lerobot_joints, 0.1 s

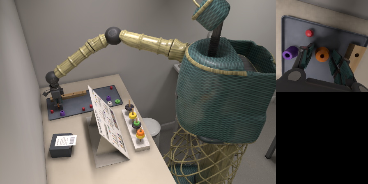R joints 100 21 40 58 -53 -58 7, 963 -261 905, 0 0 -100, 25 -97 0, 58. Torso joints 766. Base. Camera 453 1080 2058, -3 -79 -61, -100 3 1
{"j1.pos": 99.6, "j2.pos": 21.4, "j3.pos": 40.1, "j4.pos": 57.9, "j5.pos": -53.3, "j6.pos": -58.3, "j7.pos": 7.0, "grip.pos": 51, "t1.pos": 765.9, "forward.pos": 0.0, "left.pos": 0.0, "turn_left.pos": 0.0}

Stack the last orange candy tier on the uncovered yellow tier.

{"j1.pos": 99.6, "j2.pos": 21.4, "j3.pos": 40.2, "j4.pos": 57.8, "j5.pos": -53.2, "j6.pos": -58.5, "j7.pos": 6.9, "grip.pos": 26, "t1.pos": 765.9, "forward.pos": 0.0, "left.pos": 0.0, "turn_left.pos": 0.0}
